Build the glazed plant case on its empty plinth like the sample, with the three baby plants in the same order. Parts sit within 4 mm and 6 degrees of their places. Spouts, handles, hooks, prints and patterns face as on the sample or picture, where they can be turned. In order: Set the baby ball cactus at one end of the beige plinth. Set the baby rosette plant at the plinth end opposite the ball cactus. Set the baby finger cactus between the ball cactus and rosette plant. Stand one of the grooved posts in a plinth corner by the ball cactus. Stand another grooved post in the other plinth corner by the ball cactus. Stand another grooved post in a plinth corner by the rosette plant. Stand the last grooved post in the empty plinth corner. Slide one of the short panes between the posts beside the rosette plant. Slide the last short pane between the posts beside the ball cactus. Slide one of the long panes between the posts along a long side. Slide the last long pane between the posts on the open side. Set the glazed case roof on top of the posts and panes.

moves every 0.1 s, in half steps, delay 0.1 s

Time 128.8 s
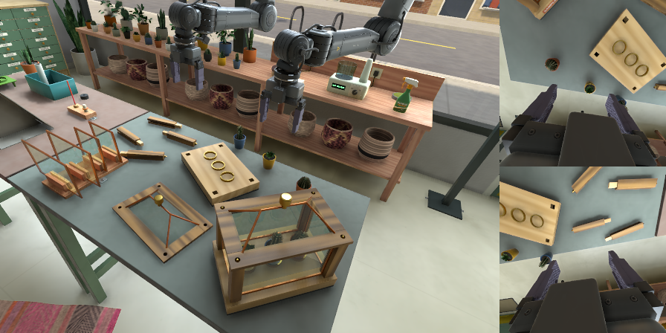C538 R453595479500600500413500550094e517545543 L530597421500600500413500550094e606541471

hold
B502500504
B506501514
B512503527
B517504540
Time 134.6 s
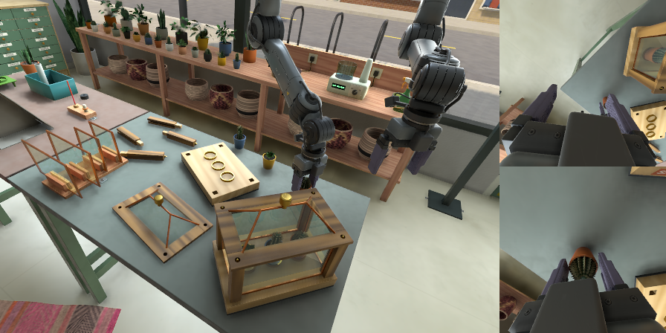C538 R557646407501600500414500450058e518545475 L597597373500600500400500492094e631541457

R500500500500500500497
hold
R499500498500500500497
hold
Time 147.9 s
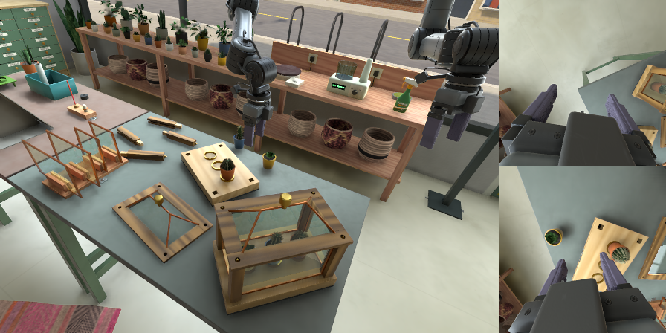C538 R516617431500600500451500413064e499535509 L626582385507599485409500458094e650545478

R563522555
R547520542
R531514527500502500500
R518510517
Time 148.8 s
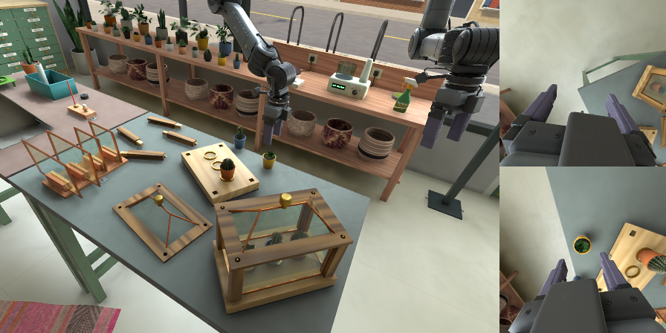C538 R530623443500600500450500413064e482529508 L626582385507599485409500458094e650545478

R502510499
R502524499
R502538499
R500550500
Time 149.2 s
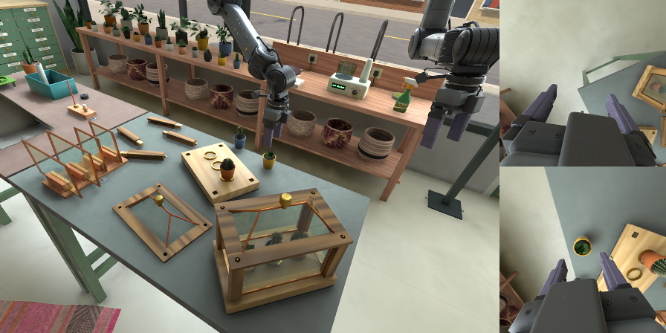C538 R530627443500600500450500413064e482530507 L626582385507599485409500458094e650545478

R500562500
R500568500
R503560500
R501546502502500499497
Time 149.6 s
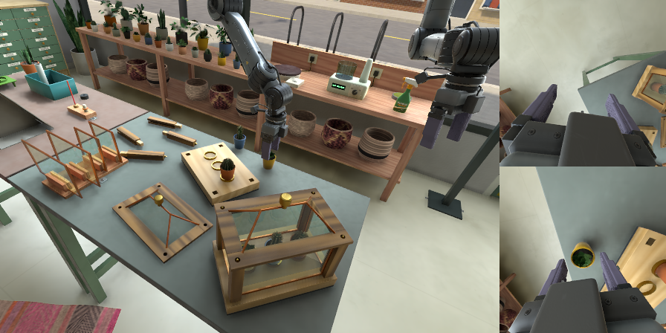C538 R530640443500600500450500413064e484533501 L626582385507599485409500458094e650545478

R498530501
R500516500
R500508500500500500496
hold
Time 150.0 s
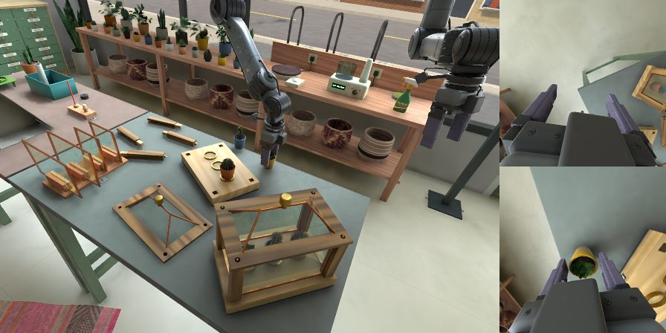C538 R531646443500600500450500413060e486535498 L626582385507599485409500458094e650545478

R500500500500500500497
hold
R500500500500500500497
hold
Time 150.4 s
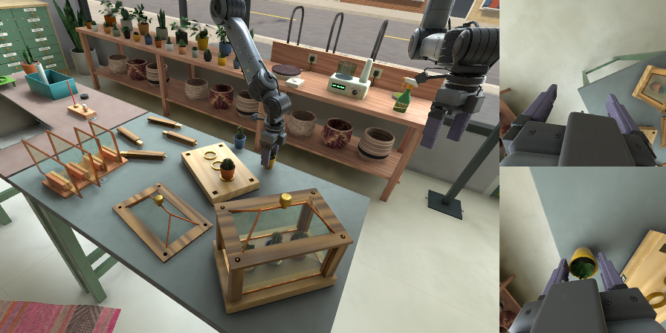C538 R530646443500600500450500413054e486535498 L626582385507599485409500458094e650545478

R500500500500500500497
hold
R500500500500500500497
hold
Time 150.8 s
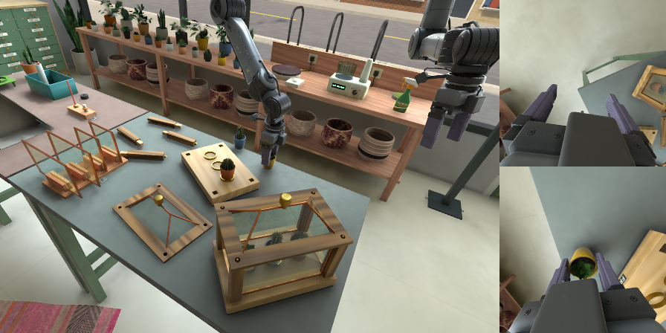C538 R530646443500600500450500413049e486535498 L626582385507599485409500458094e650545478

hold
R500484500
R497470500500498500500
R479460499500494500500
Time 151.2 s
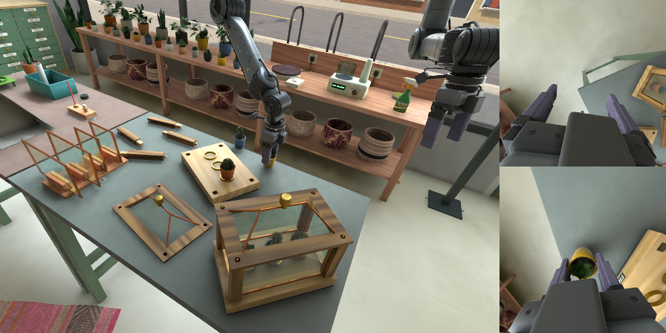C538 R531644443500600500450501413049e486535498 L626582385507599485409500458094e650545478

R458456497498488501500
R433458499500480500500e462470522
R418466495500476500500e458468517
R411472496500474500500
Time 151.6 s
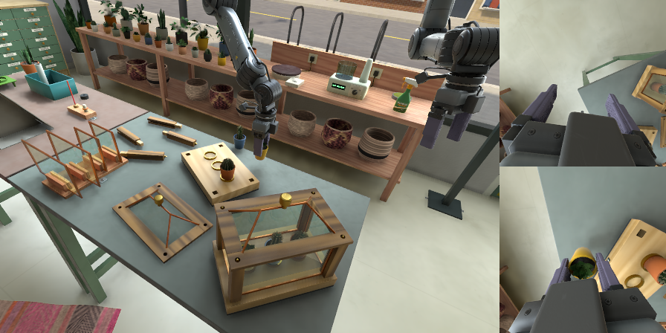C538 R520635443500600500461500408049e479530502 L626582385507599485409500458094e650545478

R408476496500474500500
R408480496500474500500
R408486496500472500500
R406494497500472500500
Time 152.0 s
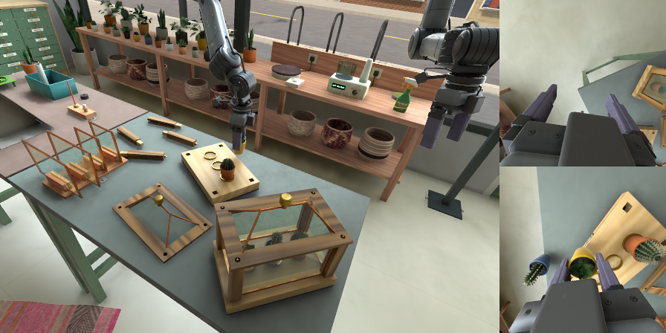C538 R499631442500600500480500402049e468522503 L626582385507599485409500458094e650545478

R408500496500474500500
R422506497500478500500
R440512498500482500500
R463512498500488500500
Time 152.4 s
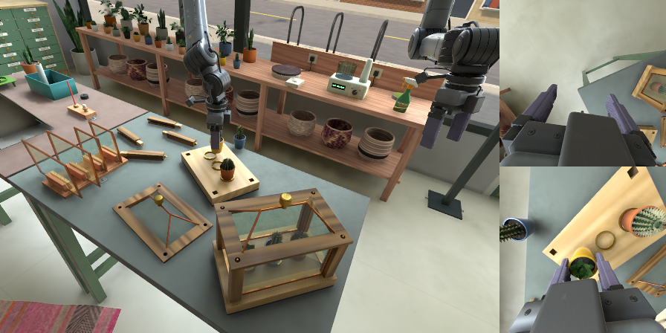C538 R481631441500600500499500400049e458514498 L626582385507599485409500458094e650545478

R479508499501494502500
R490504500
hold
hold
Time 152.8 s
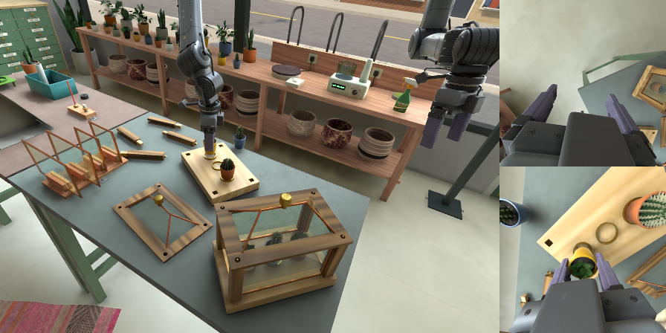C538 R477633441500600501503501400049e456514496 L626582385507599485409500458094e650545478

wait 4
R502504499499500498500
R502510499500500497500
R500514500
R499512498
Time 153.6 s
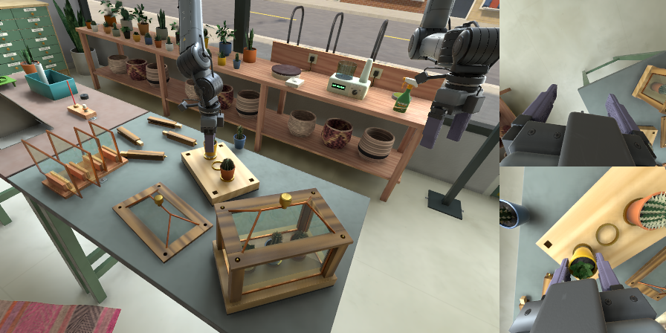C538 R477635441501600501503501400049e456514496 L626582385507599485409500458094e650545478

R500510500
R500508500
R500508500
R501506502
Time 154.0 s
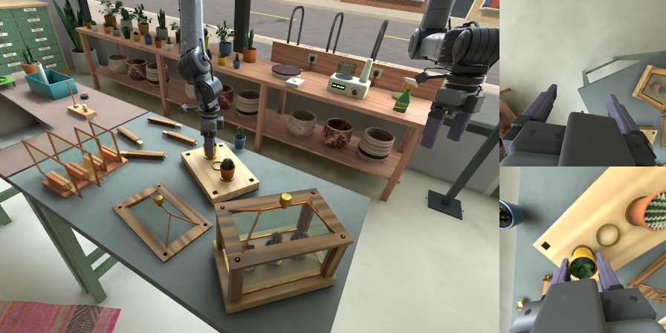C538 R477637441501600501503501400049e458516495 L626582385507599485409500458094e650545478

hold
hold
R500502500500500500515
hold
hold
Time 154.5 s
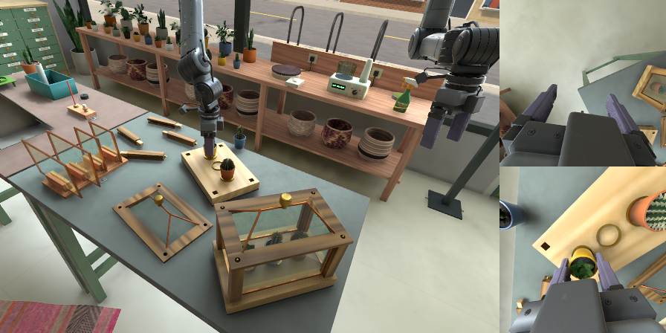C538 R477637441501600501503501400049e458516495 L626582385507599485409500458094e650545478

hold
hold
R500500500
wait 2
R500484500
R500468500e490484513
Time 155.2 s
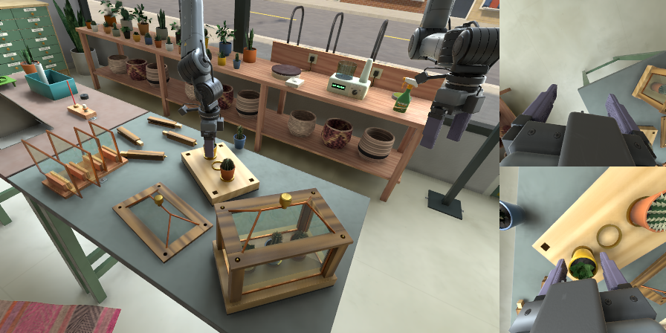C538 R477638441501600501503501400064e458516495 L626582385507599485409500458094e650545478

R498448501
R502434503
R510424513500506500500
R523424530499514498500
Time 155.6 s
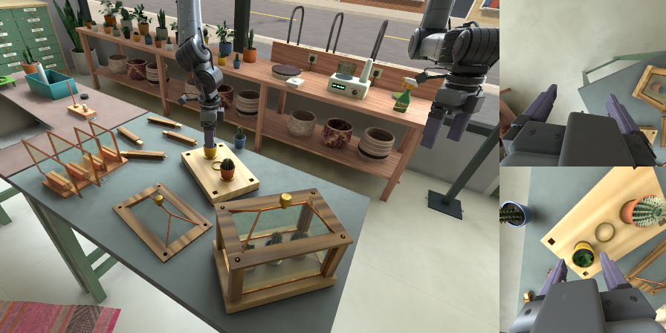C538 R477627441501600500503500400064e454510498 L626582385507599485409500458094e650545478

R538446549500524500500
R548474562500530500500
R556498568500534500500
R554514570500534500500
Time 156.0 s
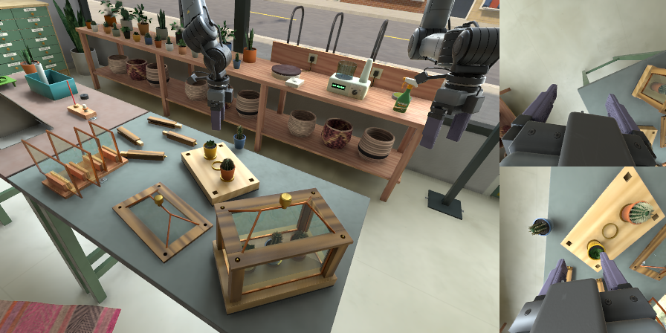C538 R485615451501600500487500401064e453502507 L626582385507599485409500458094e650545478

R554522570500534500500
R551524566500532500500
R544522557500528500500
R534520544501522502500
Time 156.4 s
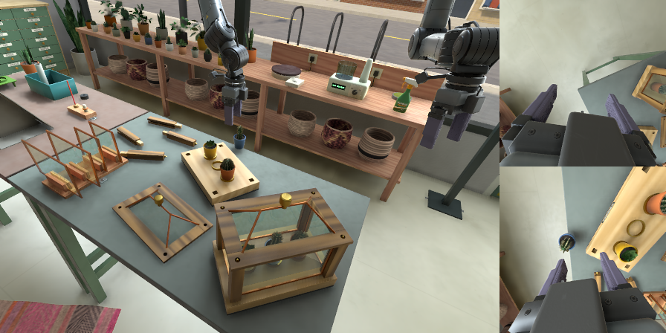C538 R497619466501600500462500408064e461503520 L626582385507599485409500458094e650545478

R523514530501514502500
R515510516500508500500
R506504508
hold
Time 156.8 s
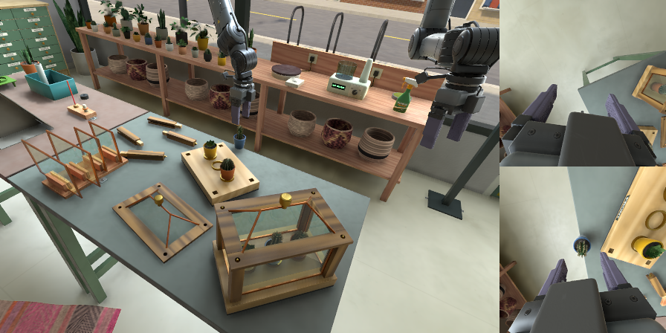C538 R502623473500600500451500413064e466503525 L626582385507599485409500458094e650545478

R500500500
hold
hold
R499512498
R499524498
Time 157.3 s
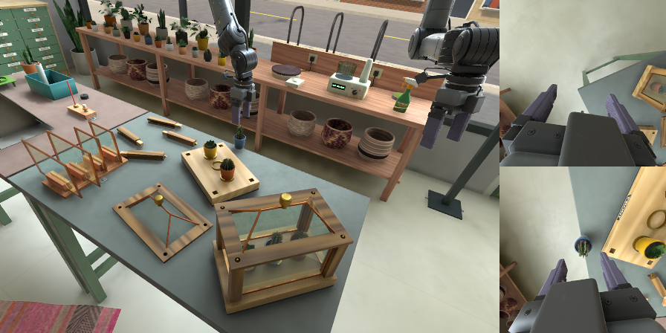C538 R503623473500600500451500413064e467503525 L626582385507599485409500458094e650545478

R502538499498502501500
R500552500
R502564499
R499566498
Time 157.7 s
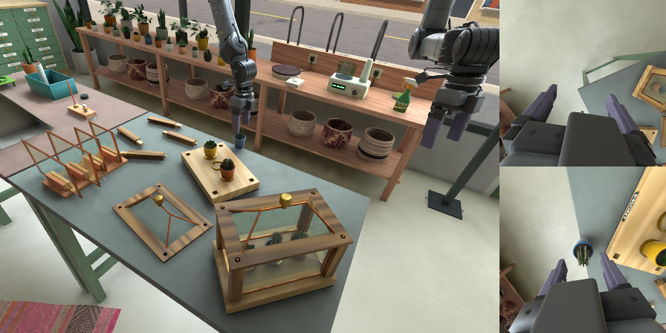C538 R503633473500600500450500413064e469509523 L626582385507599485409500458094e650545478

R500558500
R500546500500500500497
R500532500500500500496
R500518500
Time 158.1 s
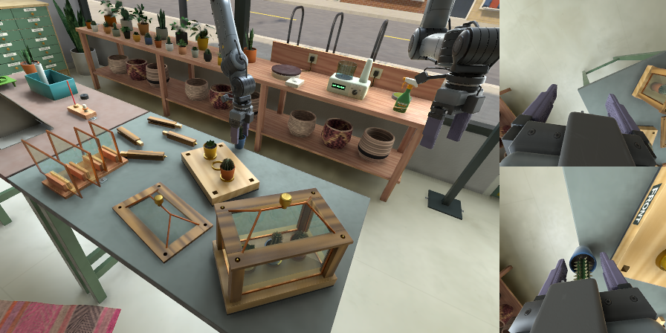C538 R503645473500600499450500413064e474516519 L626582385507599485409500458094e650545478

R498508501
R500502500500500500497
hold
R500500500500500500497
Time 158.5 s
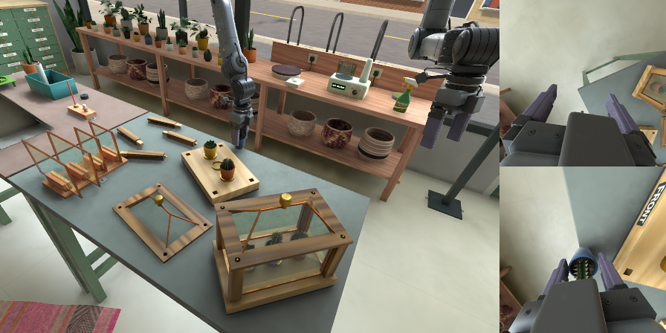C538 R503646473500600500450500413057e475518518 L626582385507599485409500458094e650545478

hold
R500500500500500500497
hold
R500500500500500500497
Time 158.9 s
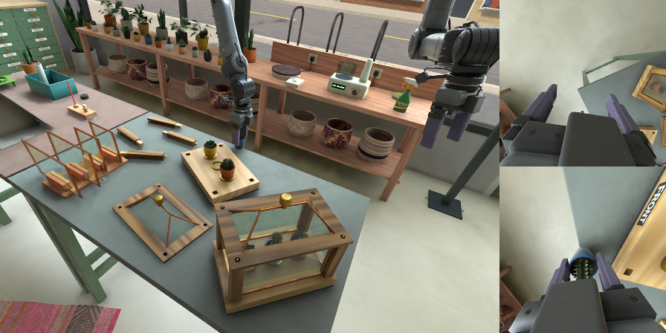C538 R503646473500600500450500413051e475518518 L626582385507599485409500458094e650545478

hold
R500500500500500500497
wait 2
R500484500500500500496
R499468496500502500508e492482516
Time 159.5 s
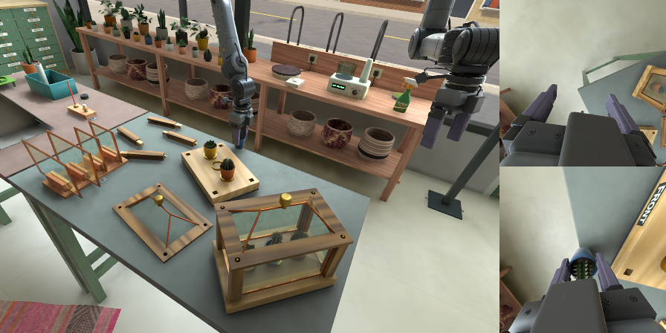C538 R503646473500600500450500413048e475518518 L626582385507599485409500458094e650545478

R492456486500510500500e495480519
R489448473500518500500
R485448458500526500500
R482450448500532500500
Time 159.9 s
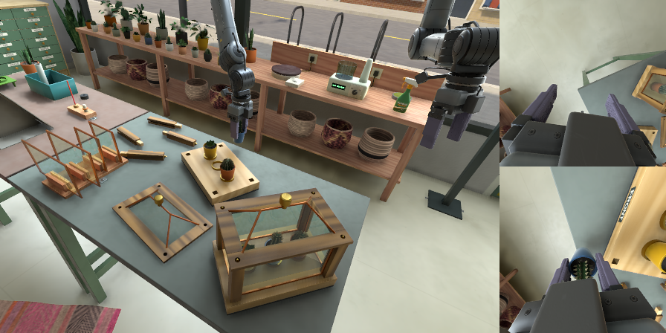C538 R501636469500600500442500419048e474514522 L626582385507599485409500458094e650545478

R481452446500534500500
R480452445500534500500
R480452445500534500500
R480452445500534500500
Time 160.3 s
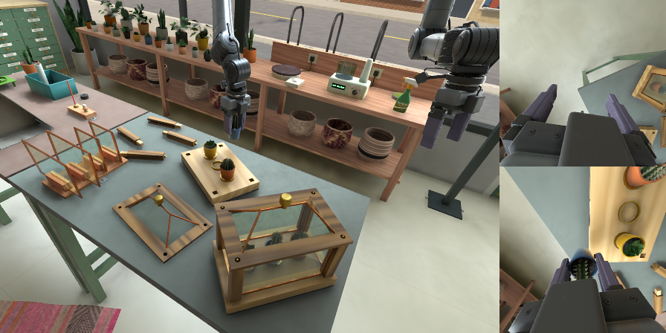C538 R496625457500600499423499436048e477515524 L626582385507599485409500458094e650545478

R481452446502536499500
R481452446502536499500
R481456446500534500500
R480466448500534500500
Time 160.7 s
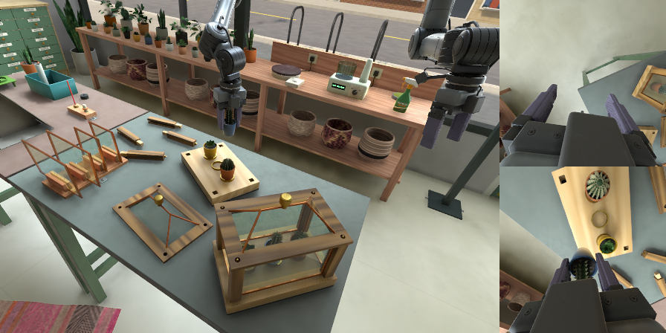C538 R492614445500600499409500459048e487523522 L626582385507599485409500458094e650545478

R481492446500534500500
R482522448500532500500
R484556454502528499500
R486578463500524500500
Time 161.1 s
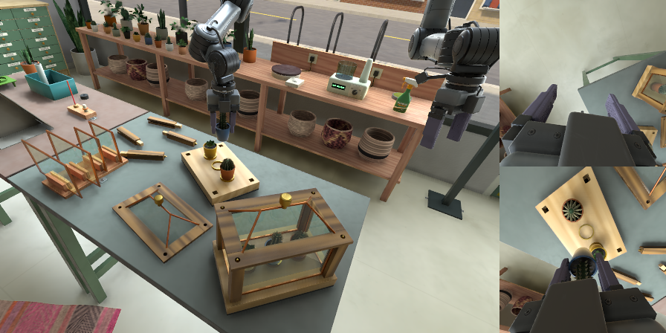C538 R488614435500600499402500481048e493532511 L626582385507599485409500458094e650545478

R489576473500518503500
R492562483498512501500
R496540488498506501500
R497522492500504500500
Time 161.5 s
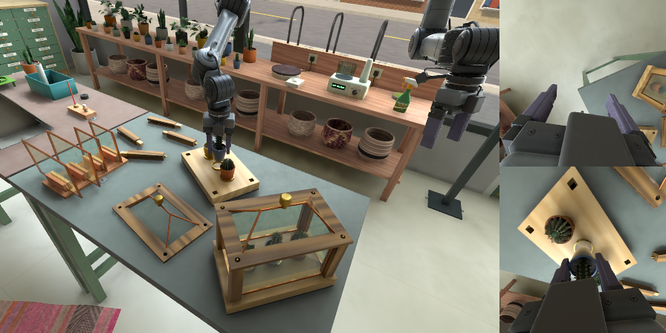C538 R486630428500600500400500495048e491535504 L626582385507599485409500458094e650545478

R499510498500502500500
hold
hold
hold
